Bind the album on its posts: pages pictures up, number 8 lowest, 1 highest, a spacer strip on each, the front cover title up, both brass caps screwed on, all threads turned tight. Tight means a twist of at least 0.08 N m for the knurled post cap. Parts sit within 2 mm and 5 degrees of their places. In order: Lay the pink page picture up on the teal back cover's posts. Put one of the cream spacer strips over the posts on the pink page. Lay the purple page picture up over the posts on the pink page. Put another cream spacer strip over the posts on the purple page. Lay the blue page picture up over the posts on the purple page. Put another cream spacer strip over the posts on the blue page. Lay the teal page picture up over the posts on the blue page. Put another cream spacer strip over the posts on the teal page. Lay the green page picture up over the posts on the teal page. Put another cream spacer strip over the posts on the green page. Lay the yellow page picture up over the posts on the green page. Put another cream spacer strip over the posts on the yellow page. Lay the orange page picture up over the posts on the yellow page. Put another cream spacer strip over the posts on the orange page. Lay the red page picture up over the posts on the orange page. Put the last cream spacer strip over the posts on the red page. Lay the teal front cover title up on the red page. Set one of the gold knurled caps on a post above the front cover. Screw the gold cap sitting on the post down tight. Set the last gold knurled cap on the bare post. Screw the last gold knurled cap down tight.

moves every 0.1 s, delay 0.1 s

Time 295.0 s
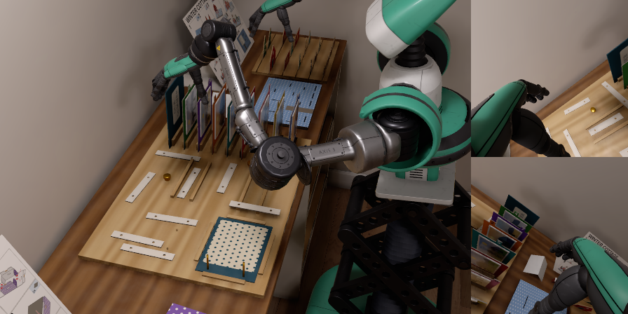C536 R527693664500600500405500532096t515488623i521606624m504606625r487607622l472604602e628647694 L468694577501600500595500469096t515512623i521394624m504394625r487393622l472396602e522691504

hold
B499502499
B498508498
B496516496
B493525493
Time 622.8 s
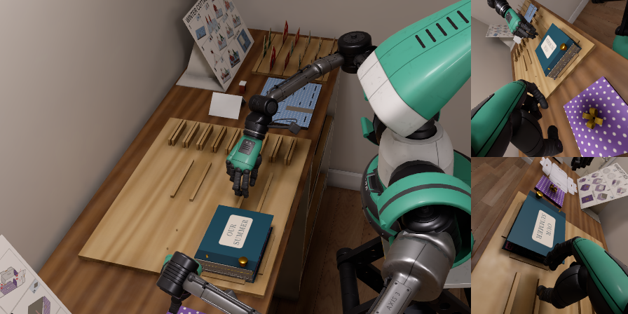C536 R509756566499600501448501415034t515522625i523572626m507571626r490541566l478539559e585693635 L473743459471595508473500404019t517477607i517430608m506456574r490460566l479461559e549701393

R502503538500519500500
R501503538500519501500
R501503539500519500500
R502503538500519500500e526499500
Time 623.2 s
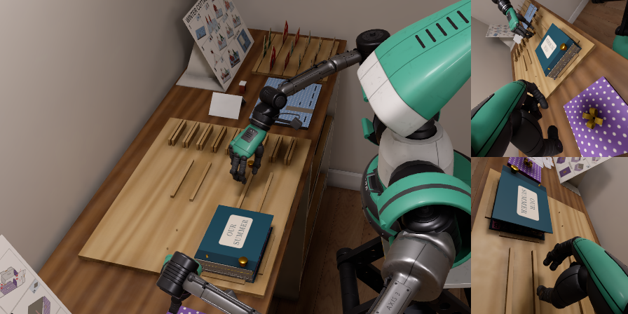C536 R510758582499600501427500432034t515522625i523572626m507571626r490541566l478539559e598691636 L473743459471595508473500404019t517477607i517430608m506456574r490460566l479461559e549701393

R502503538500519500500e525500499
R502504538501519501500e522501498
R501503539501519501500e520500497
R502504537500518500500
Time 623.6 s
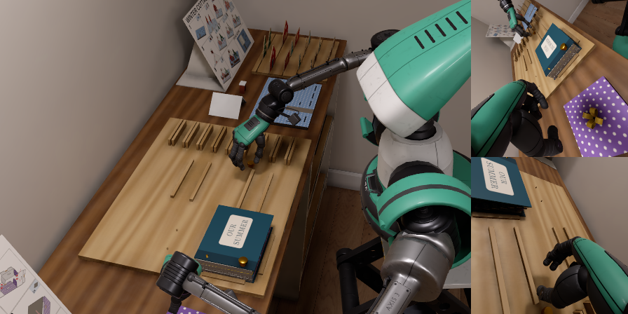C536 R511759598499600502411500455034t515522625i523572626m507571626r490541566l478539559e609691635 L473743459471595508473500404019t517477607i517430608m506456574r490460566l479461559e549702393

R502504533500516500500
R501502526500512500500
R500501517500508500500
R500500508500504500500
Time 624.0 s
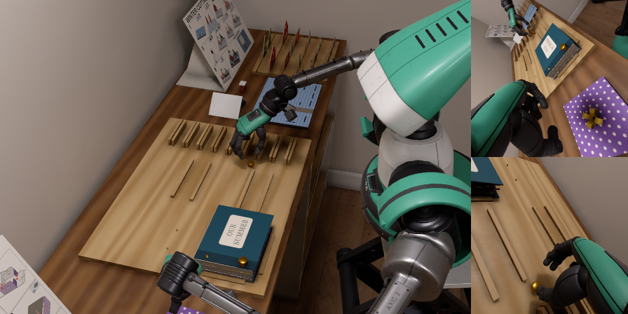C536 R512761611500600501403500474034t515522625i523572626m507571626r490541566l478539559e614691634 L473743459471595508473500404019t517477607i517430608m506456574r490460566l479461559e549701393

hold
hold
hold
R501502500
R502505501
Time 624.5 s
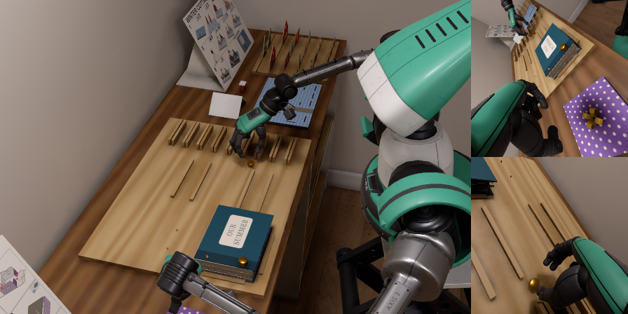C536 R512761612499600501403500476034t515522625i523572626m507571626r490541566l478539559e615691634 L473743459471595508473500404019t517477607i517430608m506456574r490460566l479461559e549701393

R503509501
R504512502
R504514502
R503514501
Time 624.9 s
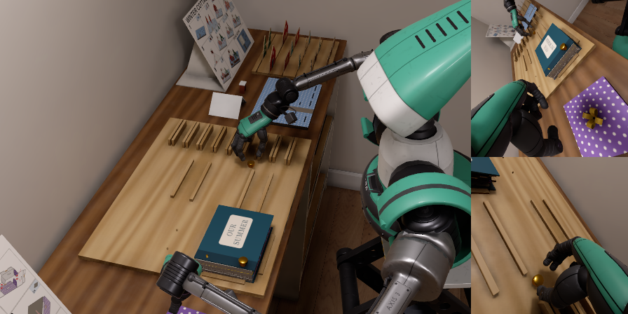C536 R513765613500600501403500476034t515522625i523572626m507571626r490541566l478539559e615690634 L473743459471595508473500404019t517477607i517430608m506456574r490460566l479461559e549701393

R502513500
R501512500
R500509500
R500505500
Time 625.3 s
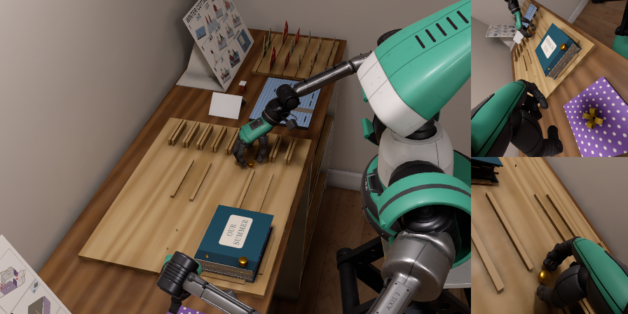C536 R514770613500600501403500476034t515522625i523572626m507571626r490541566l478539559e614690634 L473743459471595508473500404019t517477607i517430608m506456574r490460566l479461559e549701393

R500502500
hold
hold
R500500500t500505500i500496500m500496500
Rt500507500i500494500m500494500
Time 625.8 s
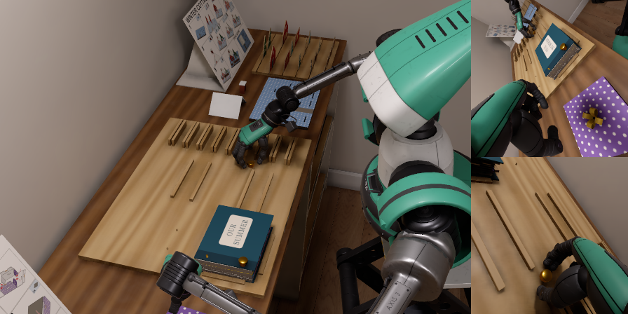C536 R514771613500600501403500476033t515523625i523572626m507571626r490541566l478539559e613690635 L473743459471595508473500404019t517477607i517430608m506456574r490460566l479461559e549701393

Ri500494500m500494500
Rt500506500i500494500m500494500
Rt500505500i500494500m500494500
Rt500505500i500494500m500494500
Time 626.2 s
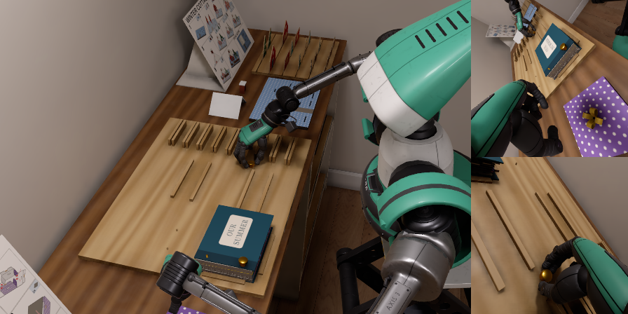C536 R513771613500600501403500476018t515530625i524564626m507563626r490541566l478539559e613691635 L473743459471595508473500404019t517477607i517430608m506456574r490460566l479461559e549701393

Rt500502499i500498499m500498499
Rt501508498i500497499m499497498r500500499
Rt501513496i499496498m499495497r500500497l501500497
Rt501516495i499494498m500493497
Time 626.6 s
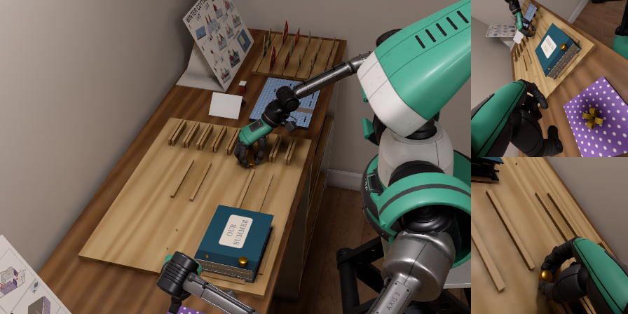C536 R514771613500600501403500476016t515531625i524562626m506562626r490541565l478539559e613691635 L473743459471595508473500404019t517477607i517430608m506456574r490460566l479461559e549701393

Rt501514496i499493498r500500497
Rr500500497l501501498
Rl501501498
Rt501514496r500500497l500500498
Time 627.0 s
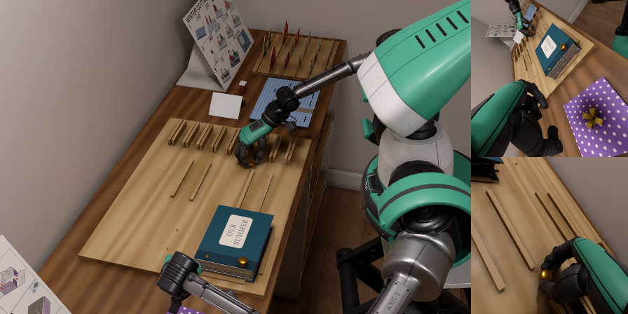C536 R514771613500600501403500476014t515532625i524562626m507561625r490540561l479540555e613691635 L473743459471595508473500404019t517477607i517430608m506456574r490460566l479461559e549701393

Rl500500498
R500499500r500501497l500500498 L501499499
R500497500 L503496496
R500495500r500501498l500501498 L506492492
R500490498 L511485486501501500500
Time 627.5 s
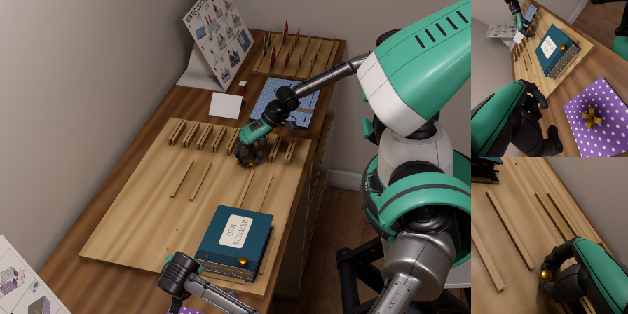C536 R513771613500600501403500476014t515532625i524562626m507561625r490541558l479540553e613690635 L474742458471595508473500404019t517477607i517430608m506456574r490460566l479461559e550701392

R499485496501498500500 L516478480
R498478489501494500500i498493498r499501499l500501499 L519473474
R496473480500490500500 L521472471
R493471471500487500500 L520473473
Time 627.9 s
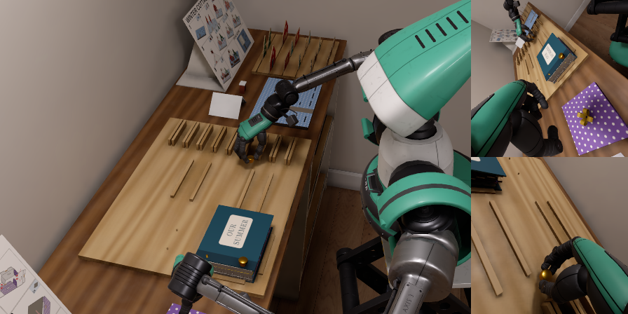C536 R513764610499600502404500471014t515532625i524562626m507561625r490542556l478541551e614690634 L480733450471595509472500404019t517477607i517430608m506456574r490460566l479461559e557698388

R491473465500484500500 L518476476500501499500
R490479462500482499500 L513481482
R490487461500481499500 L508488488500500499500
R490492461500481500500 L504495495
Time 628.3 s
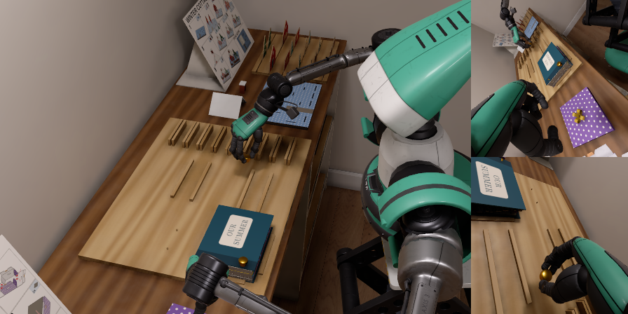C536 R509754595499600502414501450014t515532625i524562626m507561625r490542556l478542551e608690635 L487724441471595509472501404019t517477607i517430608m506456574r490460566l479461559e565693384

R490495461500481500500
R489496461500481500500 L500500500
R489497461499481499500
R488496461499481499500
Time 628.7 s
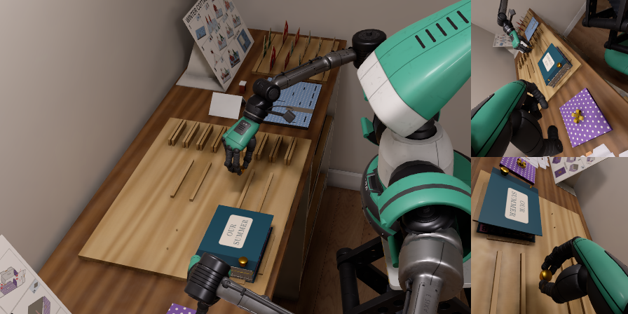C536 R504752579499600502431501428014t515532625i524562626m507561625r490542556l478542551e595691636 L488724440472595509472501404019t517477607i517430608m506456574r490460566l479461559e566693383

R488496461500481500500e458498493
R487496460500482500500
R487495460500482500500
R487496460500481499500
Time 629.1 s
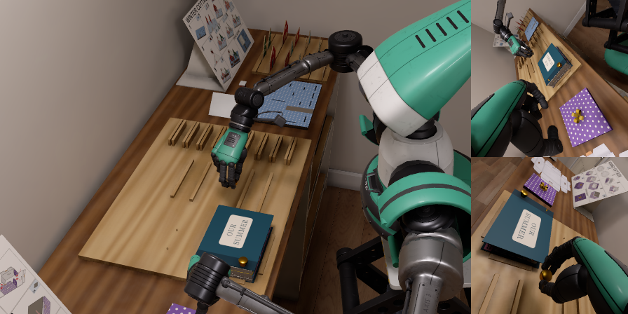C536 R499750562500600502452502412014t515532625i524562626m507561625r490542556l478542551e578691634 L488724440472595509472501404019t517477607i517430608m506456574r490460566l479461559e566693383

R487496461500481500500
R488496461499481500500
R489496461499481500500e461500476
R489496461500482500500
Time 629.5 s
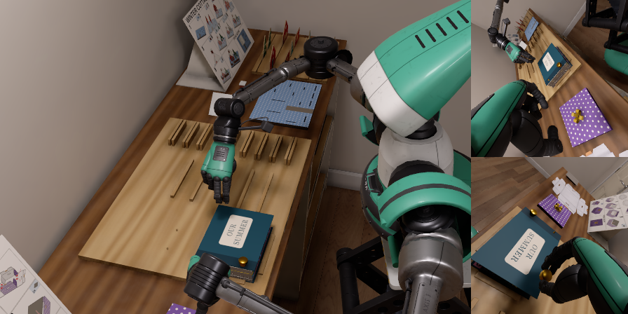C536 R494749546500600502479501402014t515532625i524562626m507561625r490542556l478542551e560692626 L488724440472596509472501404019t517477607i517430608m506456574r490460566l479461559e566693383

R489496462500482500500
R489496462500481499500
R490497461500481500500
R490502461500482500500e469503462
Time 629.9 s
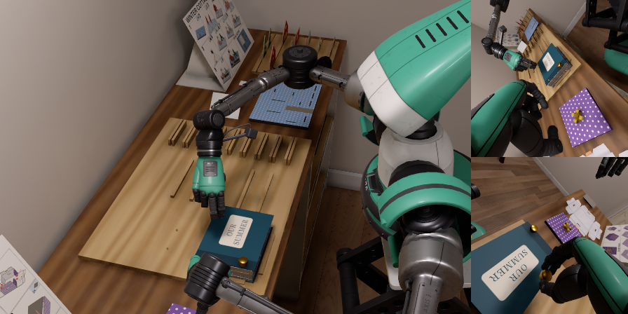C536 R489747530501600502506502400014t515532625i524562626m507561625r490542556l478542551e545693614 L488724440472596509472501404019t517477607i517430608m506456574r490460566l479461559e566693383

R490508462499482500500e472505460
R490515464499482500500e475509457
R491520466500484501500
R494518474500488501500
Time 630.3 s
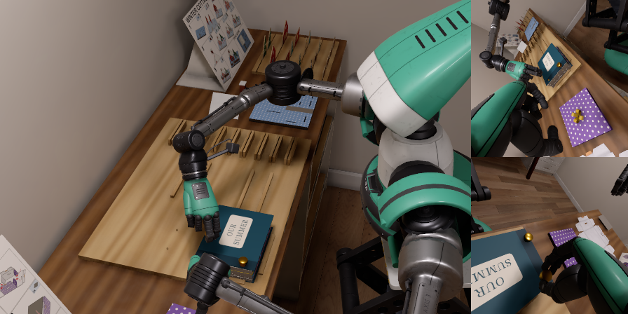C536 R485752514501600501531501405014t515532625i524562626m507561625r490542556l478542551e533695597 L488723440472595509472501404019t517477607i517430608m506456574r490460566l479461559e566693383

R496513484500492500500
R498506493
hold
R500500500500500501500
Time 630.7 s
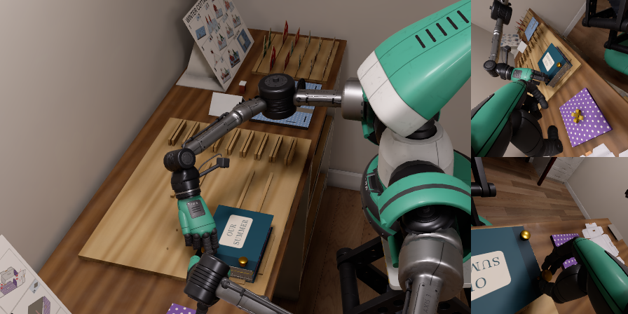C536 R483757508501600502540501409014t515532625i524562626m507561625r490542556l478542551e528699586 L488724440472596509472501404019t517477607i517430608m506456574r490460566l479461559e566693383

hold
R500499500500498500500
R501499501500488500500
R501499501500476500500
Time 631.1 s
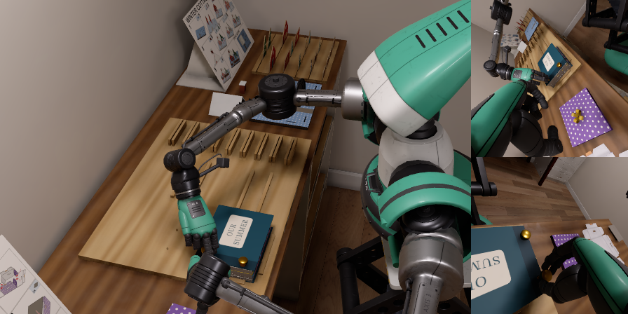C536 R483756508500600502543502410014t515532625i524562626m507561625r490542556l478542551e528699586 L488724440472596509472501404019t517477607i517430608m506456574r490460566l479461559e566693383

R501500500500464500500
R500500500500455499500e491496449
R500499500501451499500
R500498500501451500500
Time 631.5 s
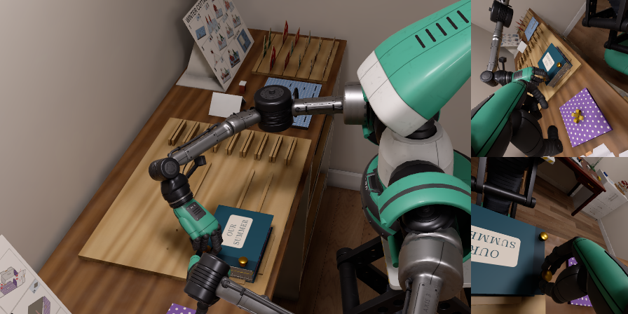C536 R484757508500600501583501445014t515532625i524562626m507561625r490542556l478542551e525699572 L488724440472596509472501404019t517477607i517430608m506456574r490460566l479461559e566693383

R501499500501458500500
R502499501501467500500
R501499501501481500500
hold
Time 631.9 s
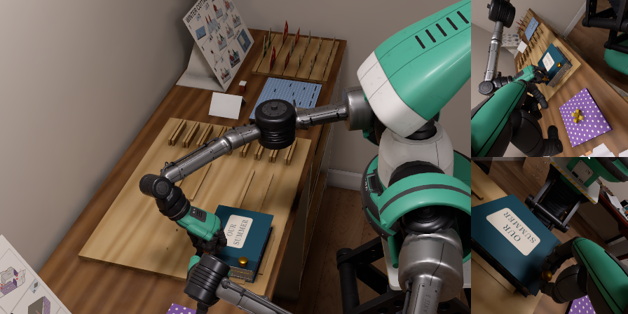C536 R484756508500600501600500496014t515532625i524562626m507561625r490542556l478542551e525698553 L488724440472595509472501404019t517477607i517430608m506456574r490460566l479461559e566693383

hold
hold
R500500500500500500500
hold
R500501500499499499500
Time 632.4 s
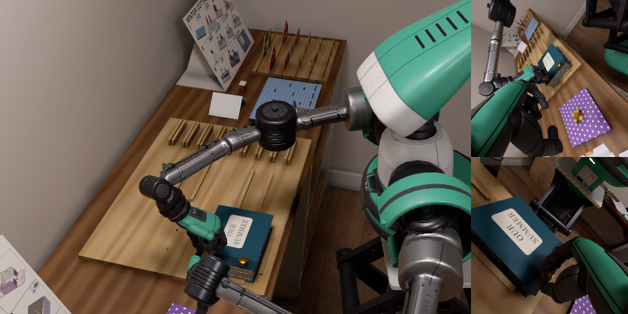C536 R484756509500600502600500499014t515532625i524562626m507561625r490542556l478542551e526698550 L488724440472596509472501404019t517477607i517430608m506456574r490460566l479461559e566693383

R500502500
R500503500
R500504500
R500504500
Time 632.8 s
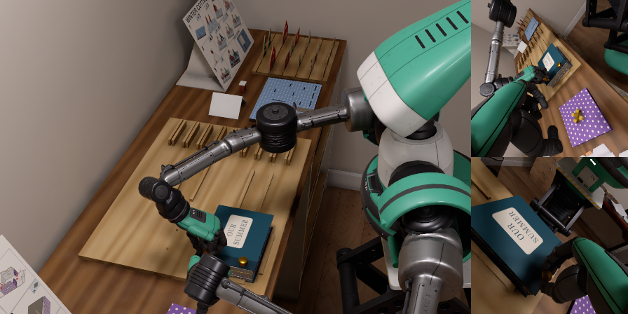C536 R484757509501600501600499500014t515532625i524562626m507561625r490542556l478542551e526699549 L488724440472596509472501404019t517477607i517430608m506456574r490460566l479461559e566693383

R500504500
R500504500
hold
hold
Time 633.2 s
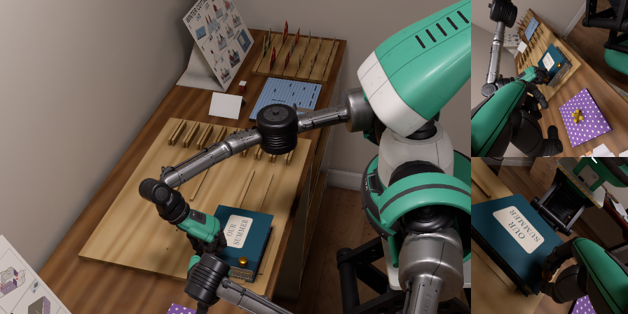C536 R484758509501600501600499499014t515532625i524562626m507561625r490542556l478542551e526699549 L488724440472595509472501404019t517477607i517430608m506456574r490460566l479461559e566693383

R500503499500502500500t502514496i499492498m499495499r500501500
R500503499500512500500
R500504500500525500500e496502528
R500502501500539500500e496502547
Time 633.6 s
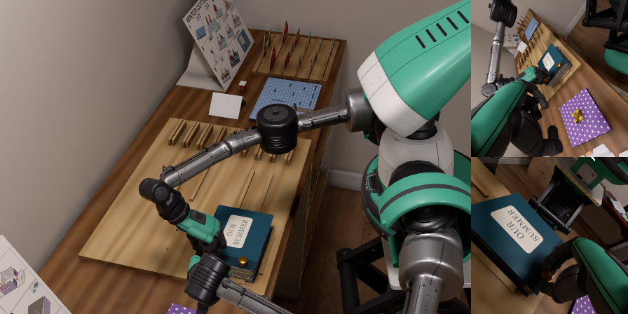C536 R484759508500600501600500493014t515532625i524562626m506562626r490543556l478542551e526700550 L488724440472595509472501404019t517477607i517430608m506456574r490460566l479461559e566693383

R500501501500548500500
R500501501500553500500e504505565
R500501500500554500500
R501501500500553500500e513499560
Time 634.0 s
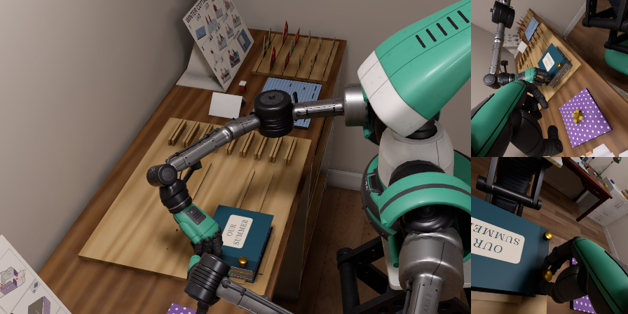C536 R484759508501600502577501436014t515532625i524562626m506561626r490543556l478542551e525701571 L488724440472595509472501404019t517477607i517430608m506456574r490460566l479461559e566693383

R501502500499553500500
R500502500500554501500e517488547
R501502500500553501500
R501502500499547500500e510471524
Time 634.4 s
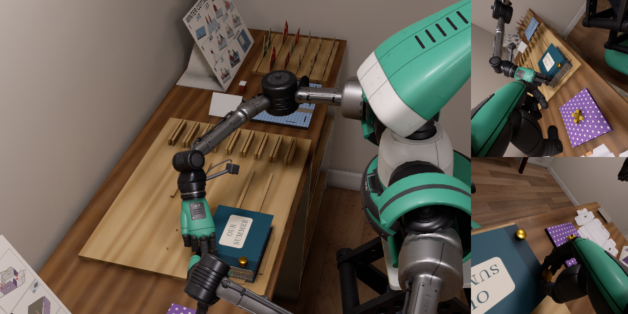C536 R484759509501600502512502401014t515532625i524561626m506561626r490543556l478542551e531699593 L488724440472595509472501404019t517477607i517430608m506456574r490460566l479461559e566693383

R501502500499540500500
R500502500500537500500
R501502500501536500500e502489502
R501502500501536500500
